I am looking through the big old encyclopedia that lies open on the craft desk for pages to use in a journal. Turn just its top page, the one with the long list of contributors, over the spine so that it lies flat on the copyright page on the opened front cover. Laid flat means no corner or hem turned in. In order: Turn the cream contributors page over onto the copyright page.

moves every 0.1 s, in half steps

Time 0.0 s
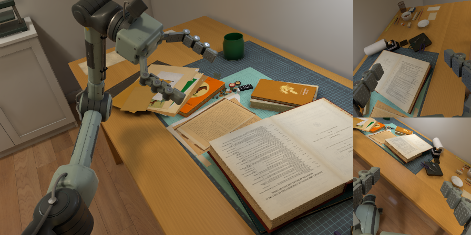C538 R484576252548542577587492450116e453621158 L506569367577549459448511415116e430614420

L500500500500500500466
L501512511500502503500
L503530528499502507500
L507546546500502513500
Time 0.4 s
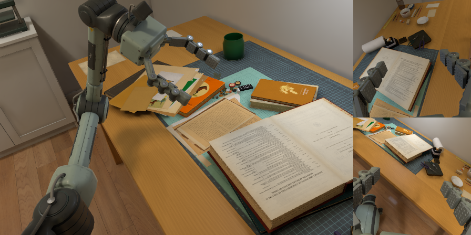C538 R484576252548542577587492451116e453621158 L506574371574552458446509416098e427616419

L511560557500504516500
L512570563500506516500
L511572564500506516500
L511572564502504517500
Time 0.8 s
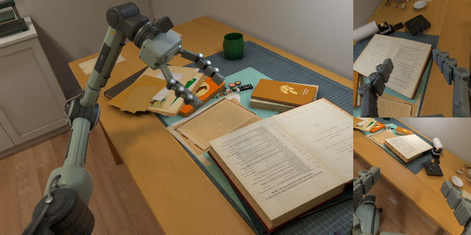C538 R484576252548542577587492451116e453621158 L509589385565561455442502419082e419620419

L510572561505504517500
L511574560503504515500
L513576558502502517500e498506499
L514578554502502517500
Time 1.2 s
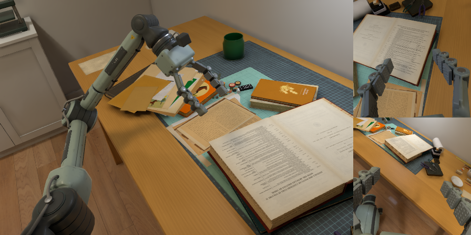C538 R484575252548542577587492450116e453621158 L512606398556569453439496421082e416621418

L515580552502504517500
L515582550504504518500
L518582542505504517500
L518580532503504515500
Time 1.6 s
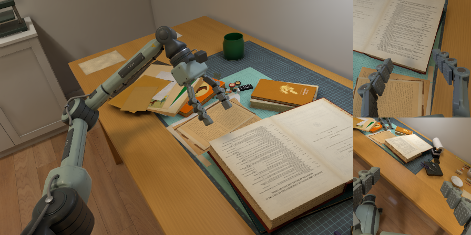C538 R484576252548542577586492450116e453621157 L516624409545576452437489423082e417620418

L517576521503502515500e516502502
L515564507503502512500e518500504
L512546497503502510500
L507528495
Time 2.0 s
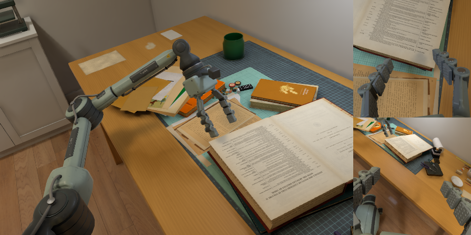C538 R484576252548542577587492451116e453621158 L519637410537580453436484424082e420620419

hold
hold
hold
hold
L500512500
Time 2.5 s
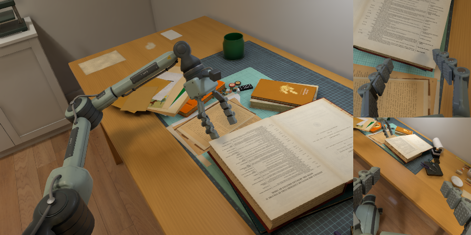C538 R484576252548542577587492451116e453621158 L519638410537580453436485424082e420620419

L502524501
L500526503499500502500
L499520502
L500516500
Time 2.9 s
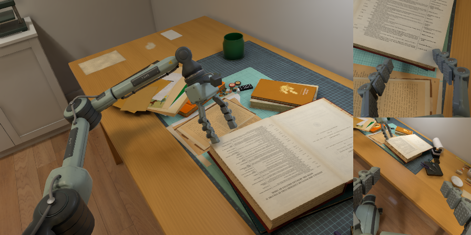C538 R484576252548542577587492451116e453621158 L519643410536580453437484424082e418620419

L500514500
L500512500
hold
hold
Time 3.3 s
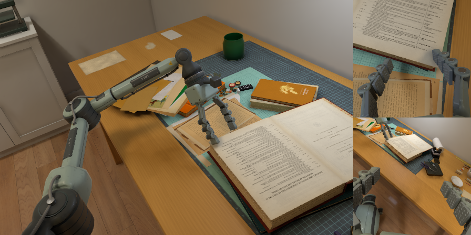C538 R484576252548542577587492450116e453621158 L519643410537579452437483425083e418620419

L508504503502500497500
L517500508502500491500
L526498513500500484500
L532496515498500480500
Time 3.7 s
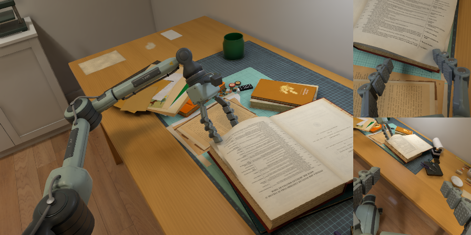C538 R484576252548542577587492450116e453621158 L522643411541577451435486425083e419621419

L539496518494500478500
L542494518494502475500
L541492519496502476500e517522501
L538492517494502478500
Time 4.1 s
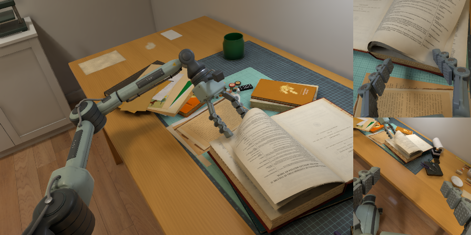C538 R484576252548542577587492451116e453621158 L530641415552566447433494426082e422625419

L532494515495502481500
L524494511497500485500
L517496508497500490500
L509496505499500494500
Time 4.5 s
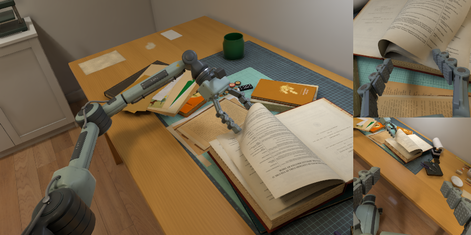C538 R484576252548542577587492450116e453621158 L536640418559558444431499427082e425627419

L504496501500500497500
hold
L500498500
hold
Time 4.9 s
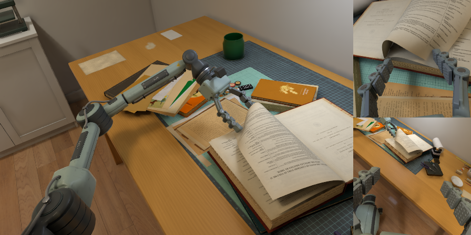C538 R484576252548542577587492450116e453621158 L537639418560557444431500427082e425627419

hold
hold
hold
hold
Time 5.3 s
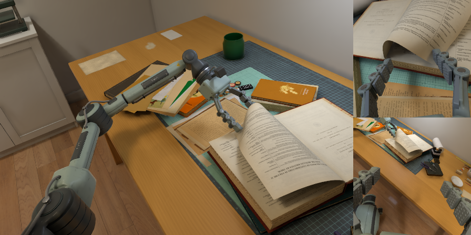C538 R484576252548542577587492451116e453621158 L537639418560557444431500427082e425627419

L502500497500512500500
L505500494500524500500
L506500492500530500500
L505500491500532500500
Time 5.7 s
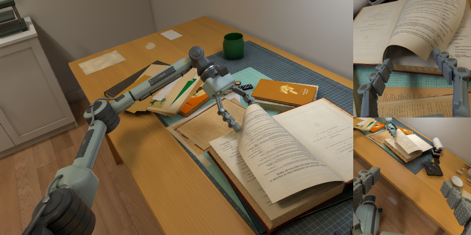C538 R484576252548542577587492450116e453621158 L537639417550557435421500439082e433625419

L501500488500532500500
L498500486500528500500
L490498487502522501500
L481494488500518503500
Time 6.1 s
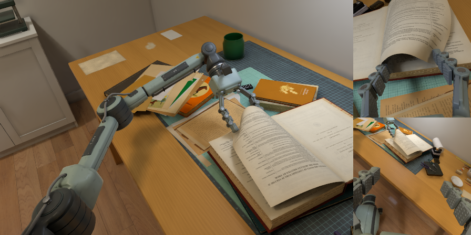C538 R484576252548542577586492450116e453621158 L537639414535557426410500457082e442622419

L476488486497512508500
L472482481494506513500
L467476477496504515500
L467470477497506510500
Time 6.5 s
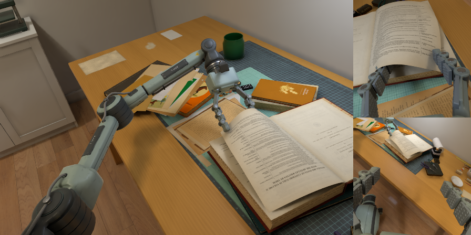C538 R484576252548542577587492450116e453621158 L530635410526558422407492463082e442622419

L472464481498508506500
L480460487498510499500
L497458498501506493500
L515458507505500491500
